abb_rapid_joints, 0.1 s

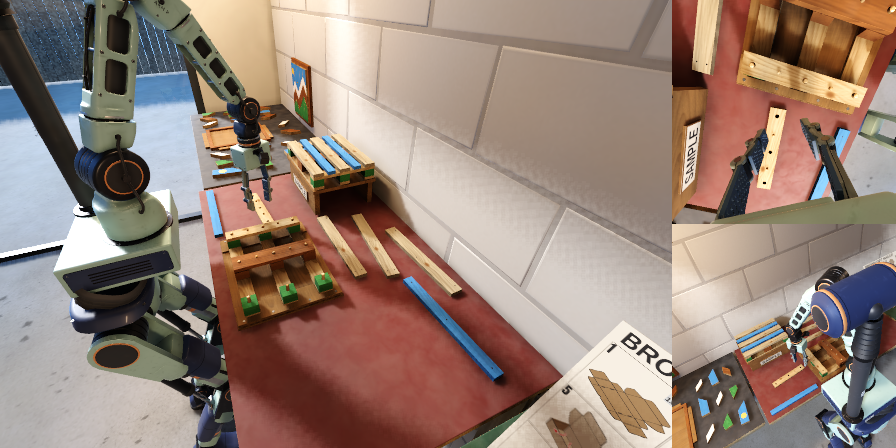R joints -29 16 -4 133 1 31 83, 336 145 99, 0 -1 -100, -86 -51 1, 58. Torso joints 352. Base. Camera 222 -754 630, 31 75 -59, 92 -39 -1
MoveAbsJ [-28.8,16.3,-3.5,133.3,1.5,30.8,83.5], vmax, fine, tool0;
g_MoveTo 58.4;
Set_torso [352.1];
Set_base [0.0,0.0,0.0];

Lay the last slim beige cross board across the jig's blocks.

MoveAbsJ [-34.8,18.7,-4.9,130.2,2.7,31.6,96.7], vmax, fine, tool0;
